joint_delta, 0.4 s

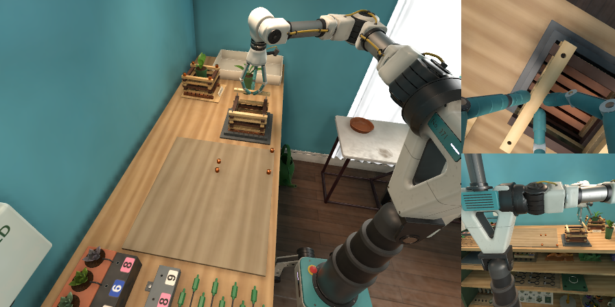R joints 116 87 -112 114 85 -94 -59, 449 -551 148, 3 -12 -99, 7 99 -11, 15, tips 0 -17 200, 10 8 198, -10 8 198. Torso joints 381. Base. Camera 461 407 721, 5 -70 -71, -99 -10 3

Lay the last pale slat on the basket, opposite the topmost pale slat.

R489502495503490514503485t500507498i497496499m502495499 B500500500
